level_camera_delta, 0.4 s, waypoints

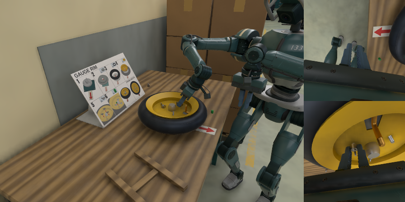R 133 494 876, -43 88 21, -45 0 -89, 16. L 361 400 688, 0 100 1, -71 -1 71, 14. Base. Camera 584, -1 48 88, 100 2 0

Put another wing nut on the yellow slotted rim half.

R499502497499516500515 L500500500500500500500 B500500500
